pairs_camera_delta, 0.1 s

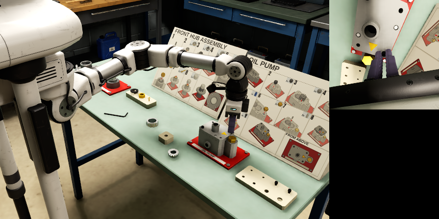R 229 63 1114, 0 86 51, 27 -49 83, 9. Base. Camera 717, 1 -86 -51

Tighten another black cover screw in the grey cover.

position x=+1 y=-1 z=+0 grip=+10 | base forward=+0 left=+0 turn_left=+0.0
